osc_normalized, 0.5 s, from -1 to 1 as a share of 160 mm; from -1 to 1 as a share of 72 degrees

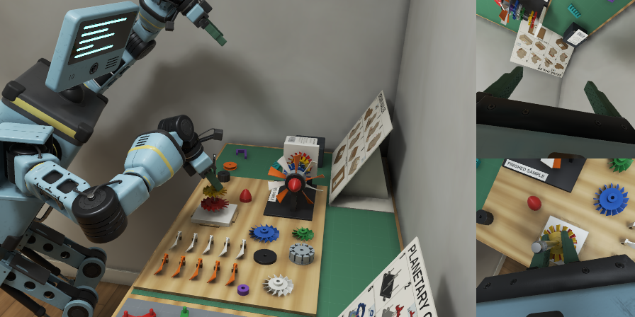R 571 -228 909, 50 17 -85, 32 -95 -1, 21. L 603 48 1267, 71 0 -71, 0 100 0, 110. Base. Camera 493 -1432 1503, 11 91 -39, 99 -11 2

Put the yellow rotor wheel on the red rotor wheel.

[0.003, 0.002, -0.133, 0.000, 0.000, 0.000, 0.35, 0.000, 0.000, 0.000, 0.000, 0.000, 0.000, -1.00, 0.000, 0.000, 0.000]
